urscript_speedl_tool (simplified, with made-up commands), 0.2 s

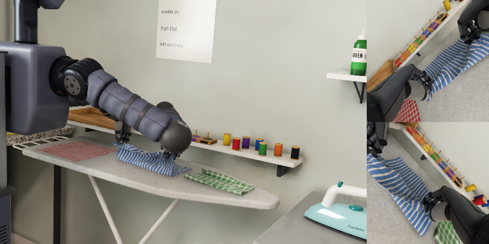R -32 459 1631, 0 100 0, 30 0 95, 0, tips 16 56 118, 28 58 125, 4 58 125, -12 52 122, -28 55 109. L -222 433 1723, 0 100 0, -68 0 -74, 0, tips 19 -47 122, 23 -59 126, 4 -48 121, -13 -50 122, -28 -52 109. Base. Camera 1403, 1 19 98, 100 -7 0

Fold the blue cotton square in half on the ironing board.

right: speedl(in_tool([-0.008, 0.017, 0.004, 0.00, 0.00, 0.00]), a=5)
right: rq_move(255)
right: set_thumb([0.000, 0.000, 0.000])
right: set_index([0.000, 0.000, 0.000])
right: set_middle([0.000, 0.000, 0.000])
right: set_ring([0.000, 0.000, 0.000])
right: set_little([0.000, 0.000, 0.000])
left: speedl(in_tool([-0.012, -0.050, 0.001, 0.00, 0.00, 0.00]), a=5)
left: rq_move(255)
left: set_thumb([0.000, 0.000, 0.000])
left: set_index([0.000, 0.000, 0.000])
left: set_middle([0.000, 0.000, 0.000])
left: set_ring([0.000, 0.000, 0.000])
left: set_little([0.000, 0.000, 0.000])
set_base([0.000, 0.000, 0.00])
